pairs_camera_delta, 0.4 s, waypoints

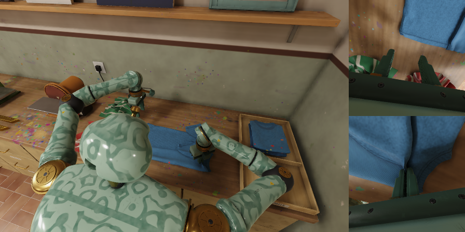R 131 223 811, 1 73 69, 92 -27 27, 3. L -196 -26 928, 2 74 67, -30 65 -70, 50. Base. Camera 738, -1 -73 -68

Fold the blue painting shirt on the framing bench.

R: position x=-4 y=-2 z=-15 rotation rx=-0.2 ry=-0.3 rz=-0.2 grip=-3 | L: position x=+0 y=+0 z=+0 rotation rx=-0.5 ry=-0.1 rz=+0.1 | base forward=+0 left=+0 turn_left=+0.0
